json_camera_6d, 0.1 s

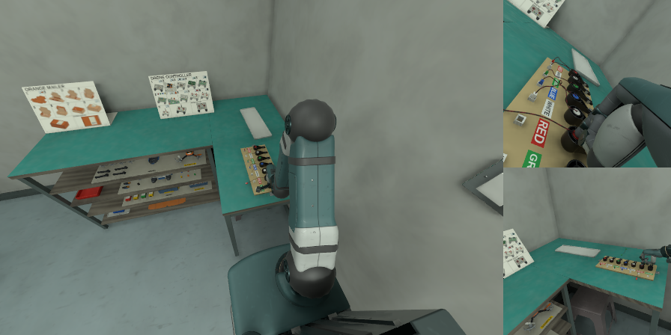R 87 48 896, -9 34 94, 2 -94 34, 0, tips 21 44 80, 17 49 125, 6 44 74. Base. Head -14 49. Camera 746, 0 -66 -75
{"arm": {"position": [0.087, 0.048, 0.896], "rotation": [-0.996, -0.051, -0.077, 0.022, -0.940, 0.340], "gripper": 0.000, "thumb": [0.021, 0.044, 0.080], "index": [0.017, 0.049, 0.125], "middle": [0.006, 0.044, 0.074]}, "base": [0.000, 0.000, 0.000], "head": [-0.251, 0.855]}

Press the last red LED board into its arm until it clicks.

{"arm": {"position": [0.085, 0.041, 0.889], "rotation": [-0.997, -0.038, -0.066, 0.008, -0.911, 0.412], "gripper": 0.000, "thumb": [0.022, 0.045, 0.081], "index": [0.017, 0.045, 0.123], "middle": [0.006, 0.044, 0.075]}, "base": [0.000, 0.000, 0.000], "head": [-0.252, 0.855]}
